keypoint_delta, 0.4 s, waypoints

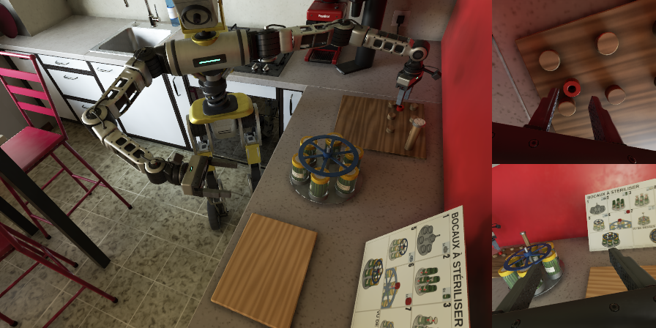R -107 615 528, 98 11 -14, -14 0 -99, 95. L 576 769 1033, 0 100 0, -76 0 -65, 43. Base. Camera 1725, -7 73 68, 99 10 0

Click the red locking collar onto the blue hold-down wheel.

R500500500 L503541501500500499499499500 B500500500
